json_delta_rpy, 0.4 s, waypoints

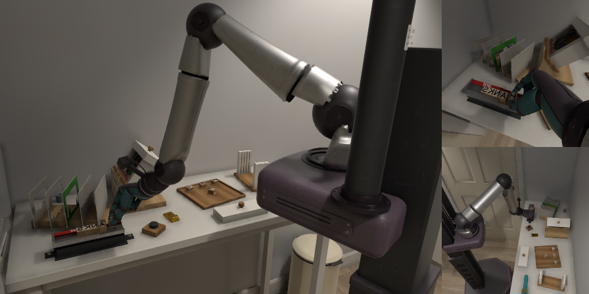R 536 280 72, 16 52 -84, 95 -30 0, 8, tips 15 31 124, 15 62 125, 7 45 63, -11 43 56, -22 42 51. Base. Camera -237 653 533, 67 -68 -29, -70 -71 4

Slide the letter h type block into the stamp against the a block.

{"arm": {"position": {"x": 1.3, "y": 5.8, "z": -12.3}, "rotation": {"roll": 0.2, "pitch": -0.4, "yaw": -0.3}, "grip": 0.00, "thumb": {"thumb_x": 1.4, "thumb_y": 15.9, "thumb_z": -4.8}, "index": {"index_x": 2.2, "index_y": -15.4, "index_z": -5.0}, "middle": {"middle_x": 0.0, "middle_y": 0.0, "middle_z": -0.1}, "ring": {"ring_x": -0.2, "ring_y": 0.3, "ring_z": -0.3}, "little": {"little_x": 0.7, "little_y": -0.8, "little_z": -0.1}}, "base": {"forward": 0.1, "left": 0.0, "turn_left": 0.0}}
